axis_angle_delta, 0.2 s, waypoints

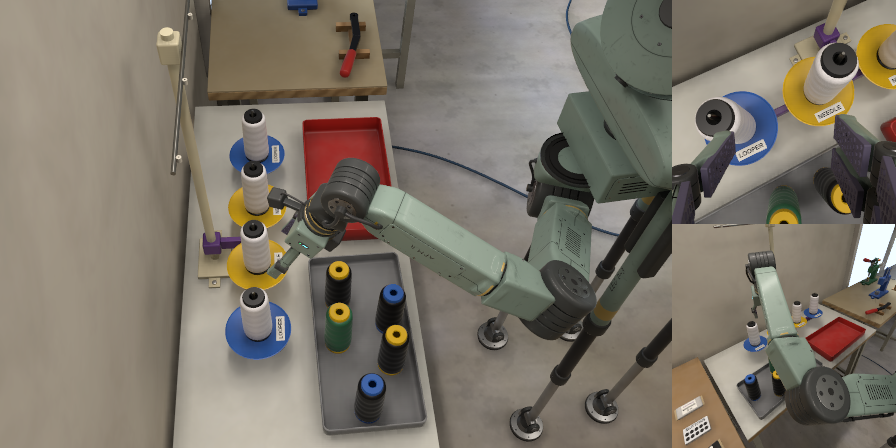R 777 96 269, 37 -24 -90, -53 -85 0, 72. Camera 831 742 1249, -12 -57 -81, -98 18 2

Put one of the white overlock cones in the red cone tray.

position: 3.5 2.7 -0.1; rotation: -0.07 -0.17 0.98 18.8
